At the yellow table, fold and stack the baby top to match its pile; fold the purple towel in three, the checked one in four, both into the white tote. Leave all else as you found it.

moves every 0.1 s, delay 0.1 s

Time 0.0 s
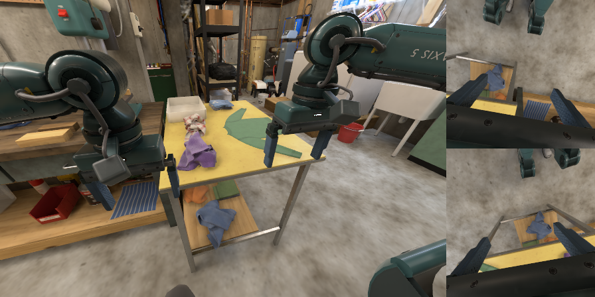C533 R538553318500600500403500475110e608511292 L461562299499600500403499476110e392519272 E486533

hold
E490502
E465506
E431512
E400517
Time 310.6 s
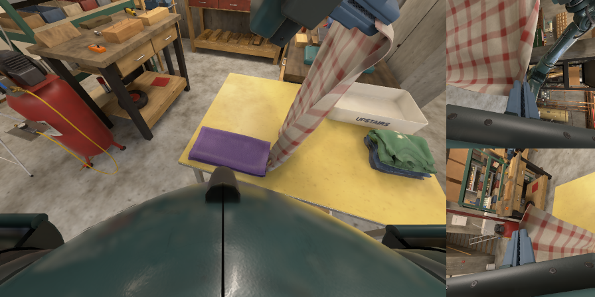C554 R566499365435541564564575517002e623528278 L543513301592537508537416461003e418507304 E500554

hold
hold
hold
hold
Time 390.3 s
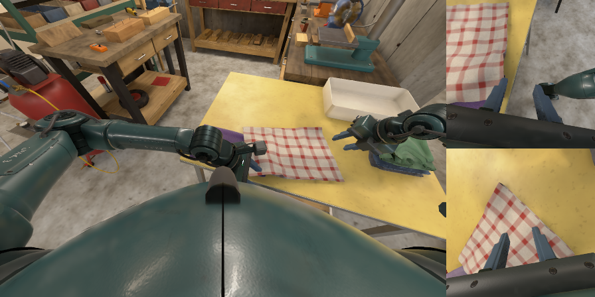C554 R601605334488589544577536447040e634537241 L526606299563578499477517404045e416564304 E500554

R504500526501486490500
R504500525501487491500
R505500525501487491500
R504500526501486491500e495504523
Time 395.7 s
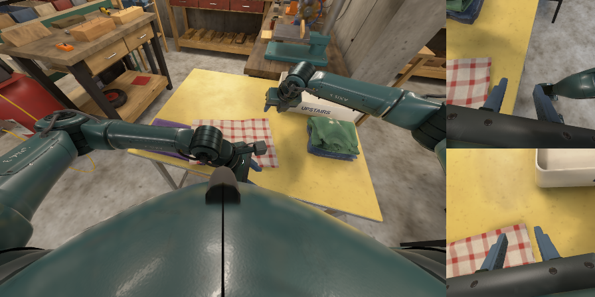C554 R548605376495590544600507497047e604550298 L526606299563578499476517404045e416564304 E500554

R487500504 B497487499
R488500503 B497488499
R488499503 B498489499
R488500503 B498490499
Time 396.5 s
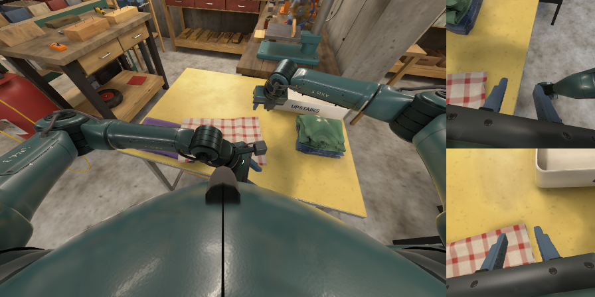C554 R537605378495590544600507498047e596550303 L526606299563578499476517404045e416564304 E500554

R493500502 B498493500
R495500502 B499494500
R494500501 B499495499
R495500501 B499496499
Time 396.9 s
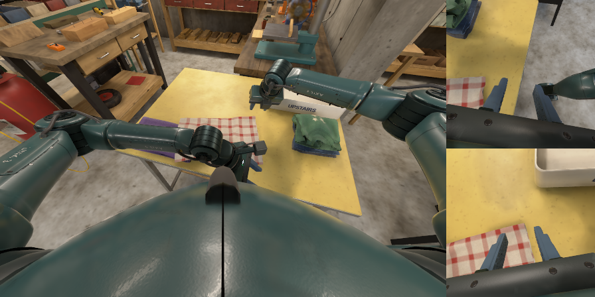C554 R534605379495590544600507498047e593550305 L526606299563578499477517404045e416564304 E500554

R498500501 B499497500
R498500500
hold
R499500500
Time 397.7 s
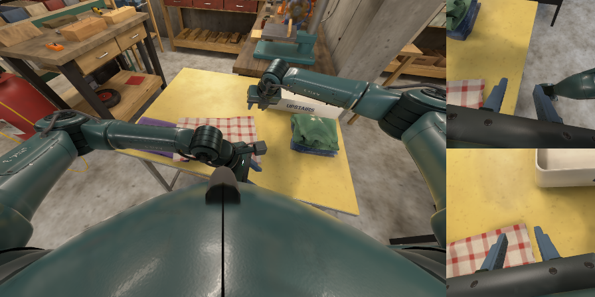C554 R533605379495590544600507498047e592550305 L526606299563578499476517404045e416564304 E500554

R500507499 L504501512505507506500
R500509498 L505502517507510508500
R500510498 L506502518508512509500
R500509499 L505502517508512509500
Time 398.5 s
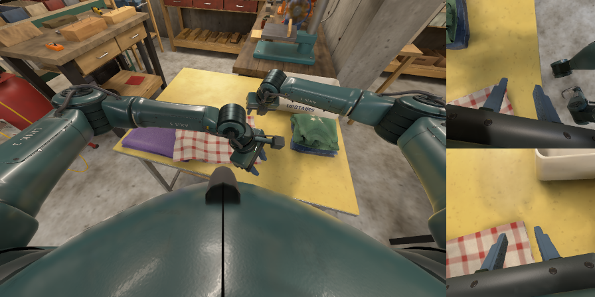C554 R533612378495590544600507499045e592554304 L530608311544590500446526420045e430553312 E500554

R500506500 L503503514508511509500
R500505500 L503503514508511509500
R500505500 L503502514508511508500
R500504500 L503503513507511508500
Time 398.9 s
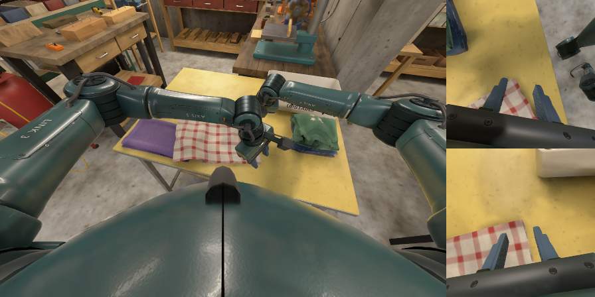C554 R533615378494590544600507499044e592555304 L531609317531595504430526434045e439548313 E500554

R500504500 L503503512508512509500
R500504500 L503503511508512509500
R500504499 L502503511508511509500
R499504500 L501503511508511509500
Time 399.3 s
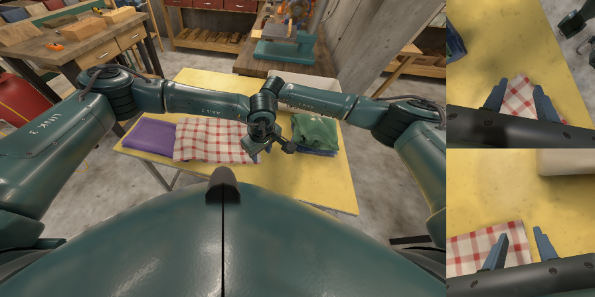C554 R533616378495590544600507499044e591556304 L533610322520597510416522450045e447545314 E500554

R499504500 L501503509508511509500
R500504500 L501503508508511509500
R501503500 L501503508508512509500
R500503500 L501504508508512509500
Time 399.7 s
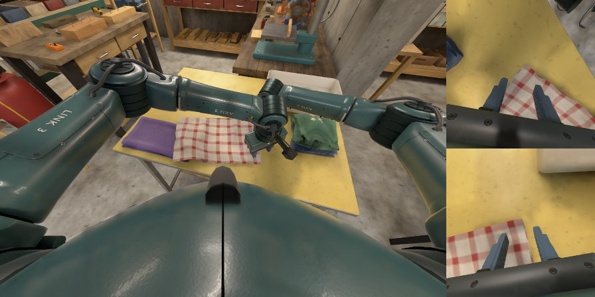C554 R532618378494590544600507499044e591557304 L533611327509598520407515467045e455541313 E500554

R500503500 L501504506507511508500
R500503500 L500504506508511509500
R500502500 L500504505508512509500
R500502500 L500504504508511508500
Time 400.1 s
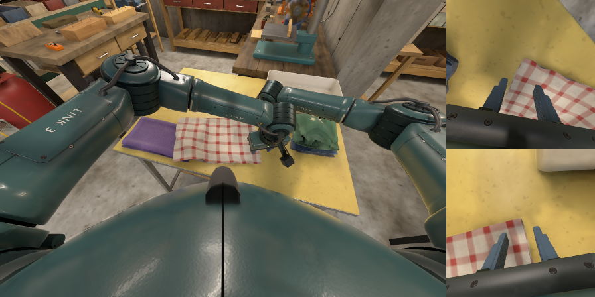C554 R532619378494590544600507499044e591557304 L533613330500595530401504485045e461539312 E500554

R500502500 L499504503506509507500
L500506502505508506500
R500501500 L500510501
L500514499501501501500
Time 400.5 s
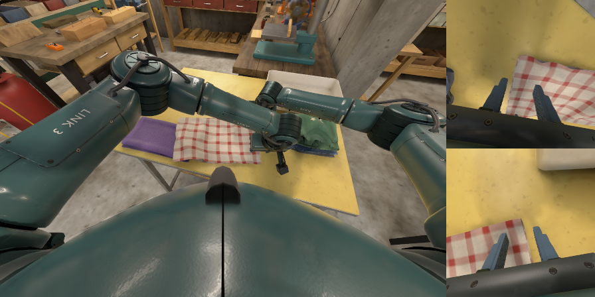C554 R532620378495590544600507499044e591558304 L533616331494591540400493501045e466539311 E500554

R500501500 L500513499
L500509499
L500504500
hold
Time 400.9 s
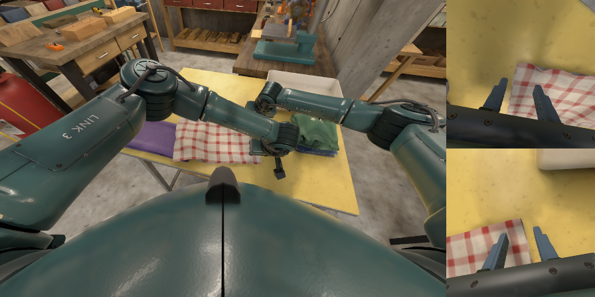C554 R532621378495590544600507499044e591558304 L533620331494591541400493501045e467541310 E500554

hold
R500501500 L500502501
R500503500 L501504502
R500506500 L502506502
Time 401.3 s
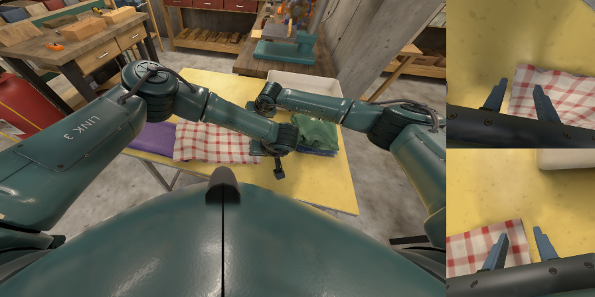C554 R532621378495590544600507499044e591558304 L533621331494591541400493501045e467542310 E500554

R500508500 L503508502
R500507500 L502507502
R500504500 L502504502
R500502500 L501502501
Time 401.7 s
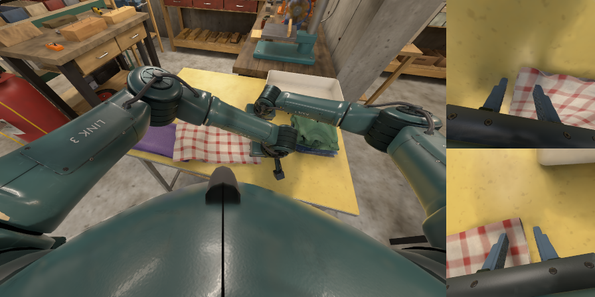C554 R532624378494590544600507499044e590559304 L534624332494591541400493501045e468544309 E500554

hold
hold
R499501500500500500494 L498501500500500500493
R497501500500500500488 L497502500500500500487
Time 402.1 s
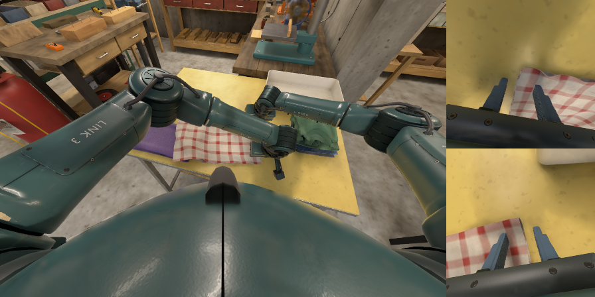C554 R532624378495590544600507499044e590559304 L535624332494591541400493501046e469544309 E500554

R496502500 L496502500
R496501500500500500491 L495502500500500501480
R496502500 L494502500
R497502500500500500490 L494502501499500501478
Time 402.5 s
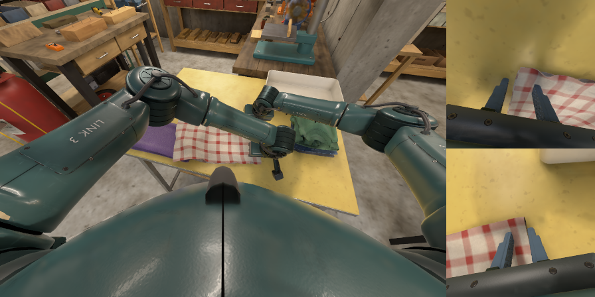C554 R531624378495589544600507499026e589560304 L533624332495591541400494501033e467544310 E500554

R496502500 L494502501
R497502500499500500495 L495502501500500501490
R497502500 L496502501
R497502500500500500494 L497502500500500500493
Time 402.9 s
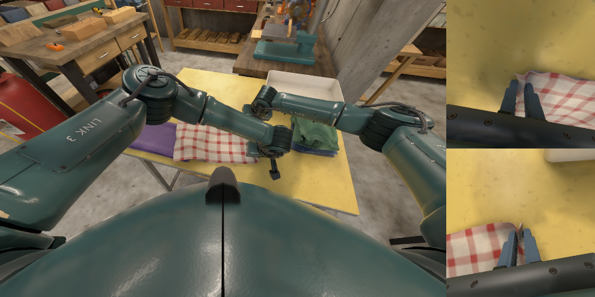C554 R529624378494590544600507499013e588560305 L532624333494591541400493501014e466543311 E500554

R496502500500500500494 L496502500500500500493
R496503501 L496502500
hold
hold
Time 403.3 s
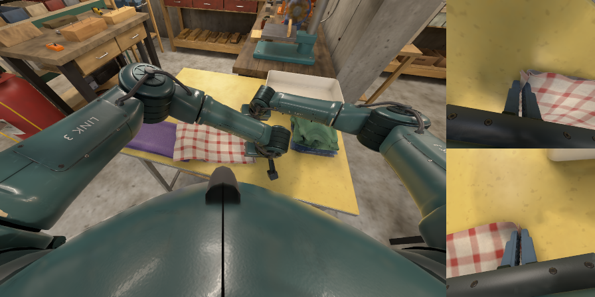C554 R528624378494590544600507499005e587560305 L530624333494591541400493501006e465543311 E500554

hold
R499498500 L498498500
R497492500 L496491500499500499500
R494482501501500501500 L494482501
R491474501502499501500 L492475500500500498500
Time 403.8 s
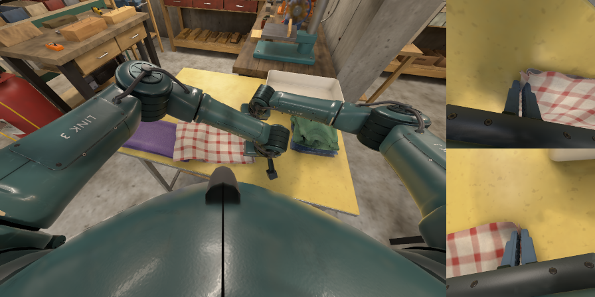C554 R527622378494590544600507499005e587558305 L529622332495591541400494501006e462540312 E500554

R489471501502499501500 L489472500500500498500
R485472500502500501500 L487472500500500498500
R483473500 L484473500500500498500
R481474500501500501500e491486507 L482474500500500498500
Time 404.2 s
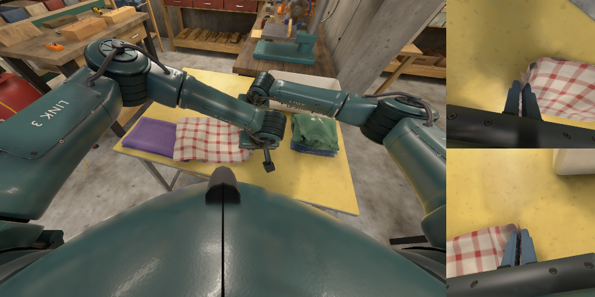C554 R522611378492588546600509500005e586555307 L524611332497591541400496501006e456534313 E500554

R480477501502500501500 L480477500499500498500
R479479500502499501500 L479479500499500498500
R477480500 L477480500500500498500
R474480500501500501500 L475481499
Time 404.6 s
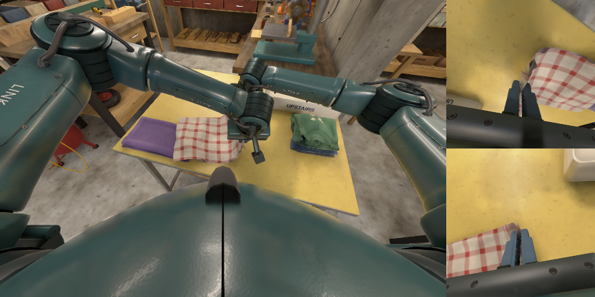C554 R512599377491587548599510501005e580549310 L514599332501591540400500502006e441525313 E500554

R472482500502500501500 L473482499500500498500
R472483500502499501500 L472483500
R471486501502499501500 L472486500499500498500
R470489500502500501500 L471490500499500498500
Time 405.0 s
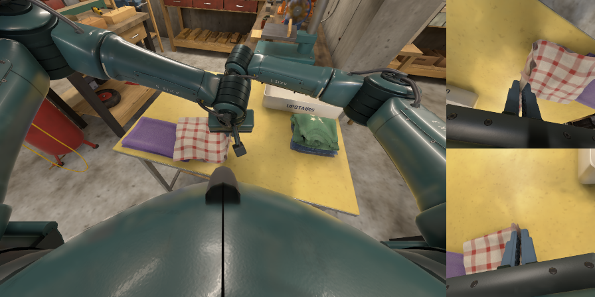C554 R502592377490586550599511502005e573547312 L504592332503591541400503502006e430521312 E500554

R470494500502500501500 L470495499500501497500
R470499500502499502500 L470499499500501496500
R470503500502499503500 L470503499499501495500
R470507500502499504500 L470506499499501494500
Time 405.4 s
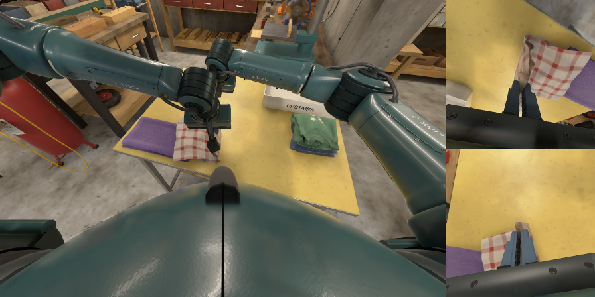C554 R487590377487584552599514503005e561546314 L490590332509591540400508503006e409521305 E500554

R468510500502499504500 L469509499499501494500
R469512499503499503500 L469511499499501494500
R471513499503499504500 L471513499499502493500
R473514500502499504500 L474514499499502493500
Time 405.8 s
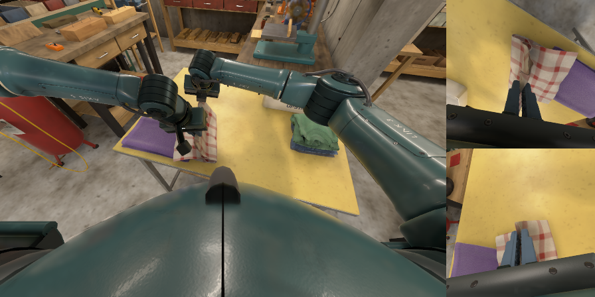C554 R475593377483582554598518504005e553549314 L478593332517591539402517504006e396525298 E500554

R475516500502499504500 L476515499499501494500e474510476
R478517500502499504500 L478516499499501494500
R481520499502499504500 L480519499500501494500
R482524500503499503500 L481523499500501494500
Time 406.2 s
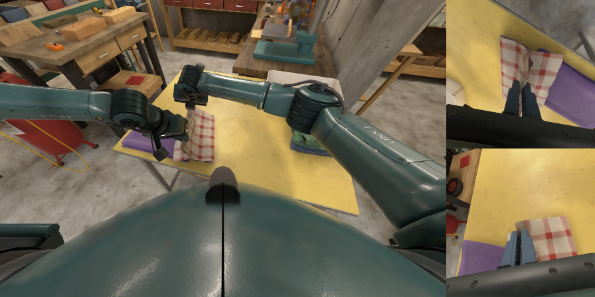C554 R463601376476579556597524506005e543555311 L466601331528588537404528507006e381532284 E500554

R483527500502499503500 L484525499499501493500
R486527499502499503500 L486524500499501494500
R490521500502499503500 L489519499499501496500
R494514500 L493513499500501497500
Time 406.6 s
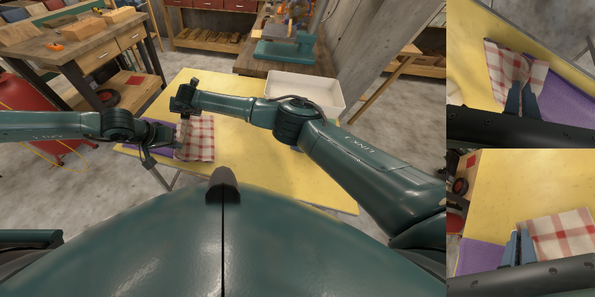C554 R457612376472577558596528508005e538560309 L460610331536586536407536508006e377537278 E500554

R497507500 L497507499
hold
L500500500
hold
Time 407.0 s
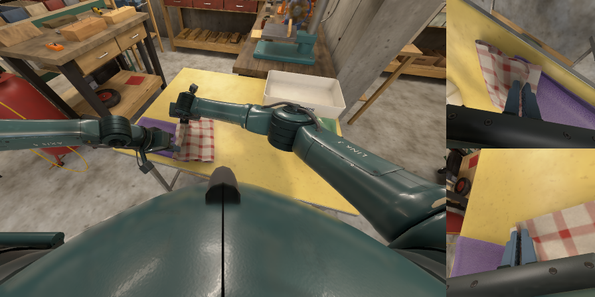C554 R455615376471576559595530509005e536562308 L458614331539585536408538509006e376538276 E500554

R500500500500500500507 L500500500500500500506
R499501500 L499500500
R497502501500500500513 L498500500500500500513
R496502500 L499500500
R496502500
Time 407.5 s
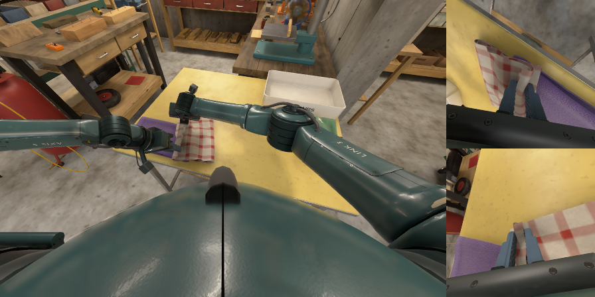C554 R454616376471576559595529509021e535562307 L457614331539585536408538509021e376538276 E500554

R493502499501500502500 L499500500
R489502499501499504500 L496499500
R482501501502499505500 L491499501
R475499501502498507504 L488500500
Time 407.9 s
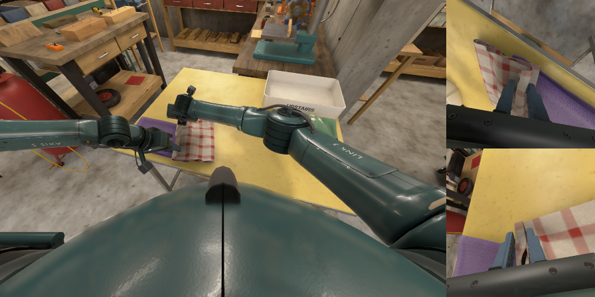C554 R450617376468574559594533510022e531563306 L456614331539585536408538509022e375538275 E500554

R476494500501498507500 L486500500500500499503
R484485500500498505505 L486498501
R496468501500499503500 L485498501
R508456501500500501504 L484498500
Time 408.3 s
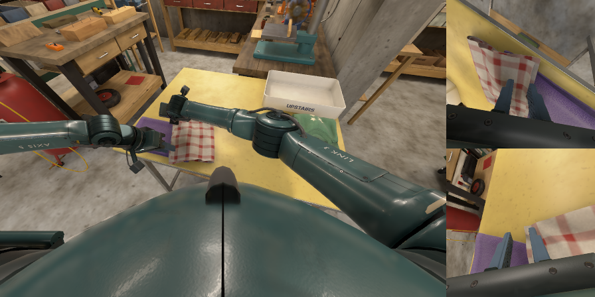C554 R442612376460570559590541513030e528561305 L450613331540584536408539509025e372538269 E500554

R519458502498501497500 L484497500
R527468502495501492505 L486495500499500501500
R537475504494502491500 L487490500499499502500
R545478505494502491504 L489484501499497503504
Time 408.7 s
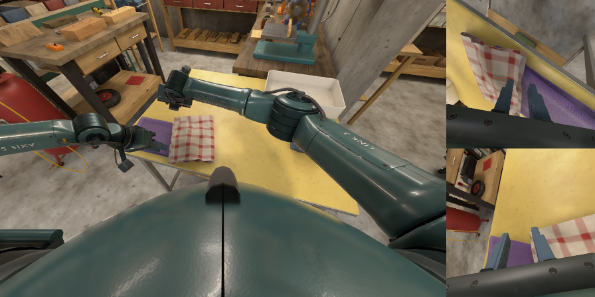C554 R449597377464574557592537511039e536554310 L444612331539585535408539509025e370537265 E500554

R550482504494502491500 L492478501498497503500
R551484502493502491500e532483507 L493473501498497503505e499489495
R550486499493501492500 L495471500497496503500
R547487496494501494500 L497472500497495503505
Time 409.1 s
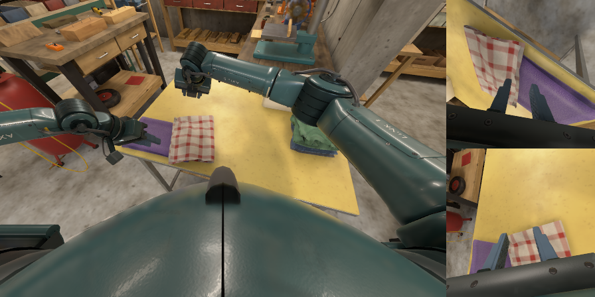C554 R470588378476583551597525506043e549547314 L440603331534587535406535504033e369534261 E500554

R545489493494501495500 L498475501497494502500
R545490492493501496500 L499475502497493501505
R546491491493500496500 L500474502496492500500
R546492490494500497500 L500476502496493500500
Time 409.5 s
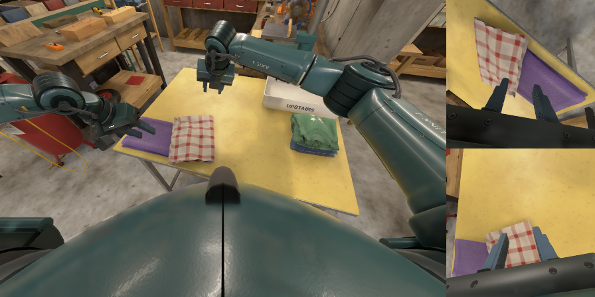C554 R490583376483589543598517503043e565543314 L439591332528590534406532494043e369531261 E500554

R547493488494501497500 L500481502497495501500
R545495488494501496500 L500487502499497501500
R536497490495500497500 L500494501499498500500
R524498492497500498500
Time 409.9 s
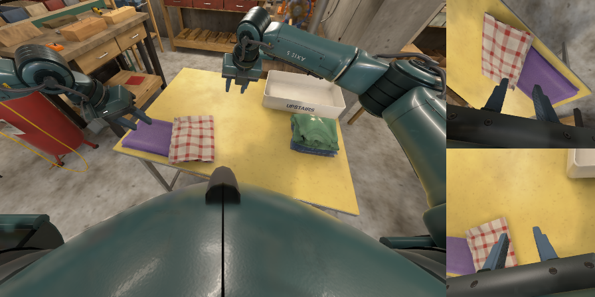C554 R513580371489593535599512501043e583541310 L439582332525591532406531484043e370528263 E500554

R511500496498500499500
hold
R500500500
hold
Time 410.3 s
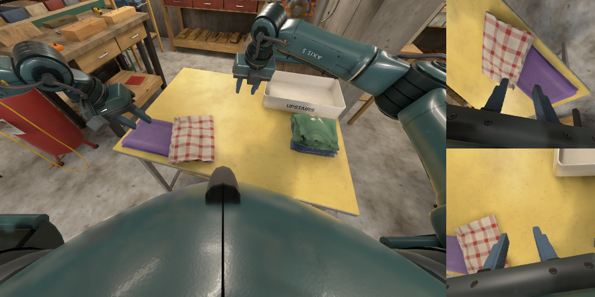C554 R517579369490594533599511501043e585541310 L439582332525591532406531484043e370528263 E500554

hold
B501503498
B503508495
B505514492
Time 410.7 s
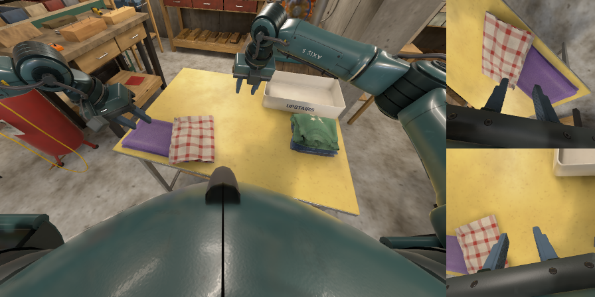C554 R517579369490594533599511501043e584541310 L439582332525591532406531484043e370528263 E500554

B508520489
B510525486
B511529483
B512532481
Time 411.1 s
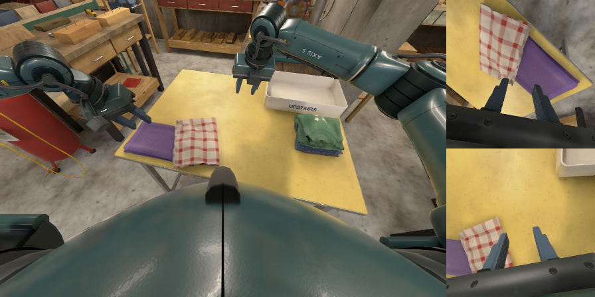C554 R517579369490594532599511501043e585541310 L439582332525591532406531484043e370528263 E500554

R500500500 B513534480
B513535480
B513534480
B514534479
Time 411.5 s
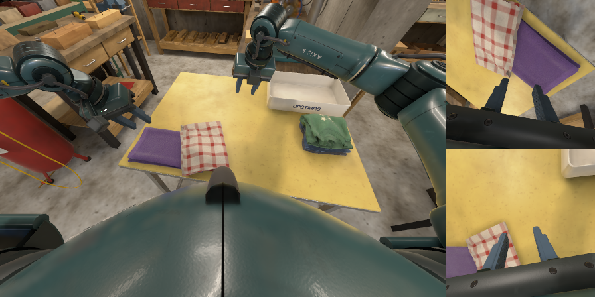C554 R517579369490594532599511501043e586541310 L439582332525591532406531484043e372528261 E500554

B513533481
B512530483
B510526484
B508522486
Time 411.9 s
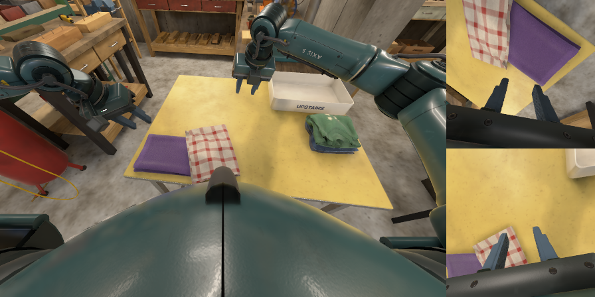C554 R517579369490594532599510501043e586541310 L439582332525591532406531484043e371528262 E500554

B506517490
B505512494
B503506497
hold
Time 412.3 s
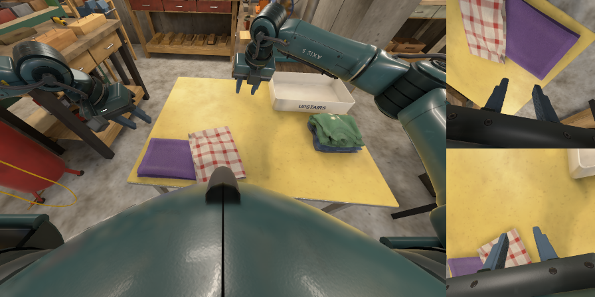C554 R517579369490594532599510501043e585541310 L439582332525591532406531484043e370528263 E500554

hold
hold
hold
R500500499500500500503
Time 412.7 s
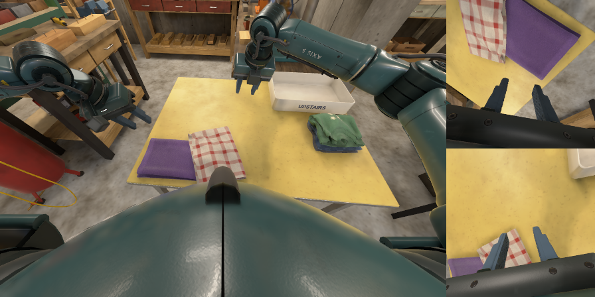C554 R517579369490594532599511501043e585541310 L439582332525591532406531484043e370528263 E500554

R503501495 L503500502499497500500
R507501490499501501503 L507500504499494500503
R511503483499501502500 L511501507498489500500
R515504477499501503503 L514501509497485500500
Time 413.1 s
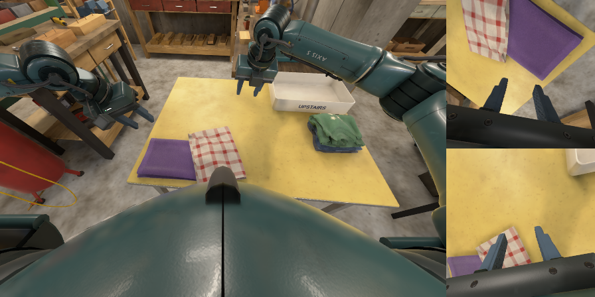C554 R520580365489594532599512500049e589542308 L441582334522592532408531474046e372526267 E500554

R517504474498501503500 L515501511496484500500
R517503473498501503504 L516502511496484500500
R515503474498501503500 L515503510496484501500
R516504473498502503503 L515504510497483501503
